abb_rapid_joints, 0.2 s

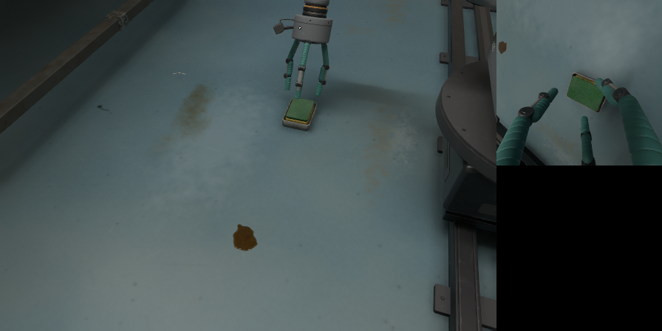R joints 29 0 70 90 25 43 47, 540 -147 91, 0 41 -91, 87 -45 -20, 89. Torso joints 128. Camera 371 770 756, 24 -65 -72, -95 -33 -2
MoveAbsJ [29.2,-0.2,70.4,90.3,24.9,43.3,46.7], vmax, fine, tool0;
g_MoveTo 89.0;
Set_torso [127.9];

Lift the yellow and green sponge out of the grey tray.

MoveAbsJ [28.1,0.1,73.5,90.1,29.1,40.2,45.1], vmax, fine, tool0;
